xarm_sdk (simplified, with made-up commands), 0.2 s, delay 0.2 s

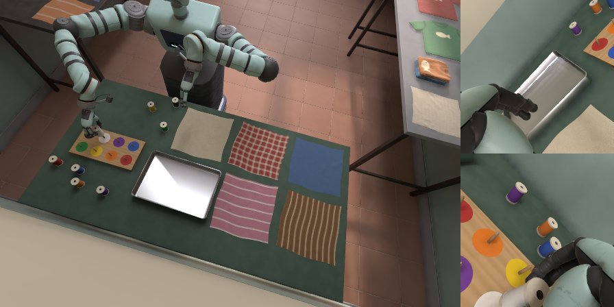R 685 -199 872, 0 0 -100, 100 -1 0, 25, tips 13 18 104, 18 55 105, 4 56 106. L 486 161 1013, 0 0 -100, -100 0 0, 81, tips 13 10 103, 18 -89 104, 3 -89 105. Base. Camera 1029 430 1754, -42 -4 -91, -26 96 8
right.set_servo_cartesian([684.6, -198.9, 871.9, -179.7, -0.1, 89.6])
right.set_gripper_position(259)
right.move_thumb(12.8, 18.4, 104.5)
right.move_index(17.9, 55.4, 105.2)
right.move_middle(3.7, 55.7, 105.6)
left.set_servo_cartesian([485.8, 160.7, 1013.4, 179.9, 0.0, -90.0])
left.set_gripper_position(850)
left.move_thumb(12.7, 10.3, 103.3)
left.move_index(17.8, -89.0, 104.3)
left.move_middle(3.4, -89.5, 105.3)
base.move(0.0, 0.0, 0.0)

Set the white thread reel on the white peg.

right.set_servo_cartesian([683.7, -198.3, 867.7, -179.8, -0.1, 89.6])
right.set_gripper_position(99)
right.move_thumb(13.9, 31.3, 101.4)
right.move_index(16.8, 47.2, 102.6)
right.move_middle(3.3, 49.9, 103.8)
left.set_servo_cartesian([485.7, 160.9, 1013.4, 179.9, 0.0, -90.0])
